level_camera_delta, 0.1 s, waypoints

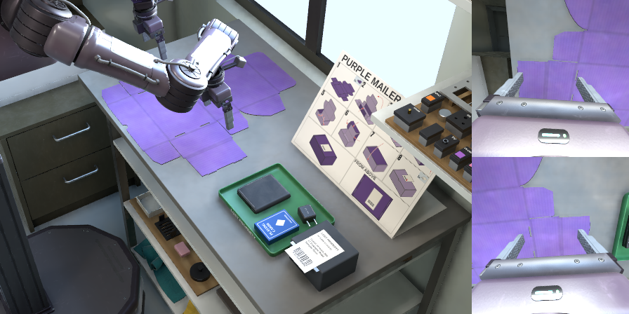R -39 1191 1410, 12 99 8, 54 0 -84, 110. L -245 1191 1731, 11 99 7, 53 0 -84, 110. Base. Camera 1282, 1 69 72, 100 -1 0

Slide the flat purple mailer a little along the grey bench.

R500510500 L500510499499500500500 B500500500
